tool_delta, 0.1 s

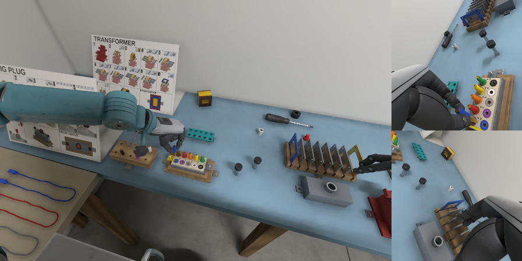R 411 383 162, 1 100 0, -26 0 97, 96, tips 15 -12 123, 21 106 124, 4 106 125. L -68 455 337, 0 100 0, -82 0 -57, 0, tips 15 -37 125, 16 -58 126, 7 -44 67. Base. Head 15 48. Camera 577, 0 74 67, 100 0 0

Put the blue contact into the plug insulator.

R500500500 L500500517500500500500t501493498i501507498m500500501 B500500500
